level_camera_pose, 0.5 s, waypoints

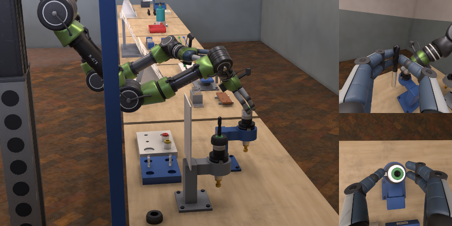R 283 609 1793, 54 84 -4, 13 -13 -98, 42, tips 0 -30 145, 12 28 146, -12 30 147. L 174 455 1929, 91 7 -42, -42 0 -91, 5, tips 0 12 144, 12 -10 145, -12 -10 146. Base. Camera 1640, 0 33 94, 100 1 0
R571652698554584496513487402042t500500500i500500500m500500500 L544614732591507458458500409005t500500500i500500500m500500500 B500500500

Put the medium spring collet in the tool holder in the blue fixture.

R570648698555584497513488402042i500501500m500499500 L544614732591507458458500409000t500489496i500511495m500512495
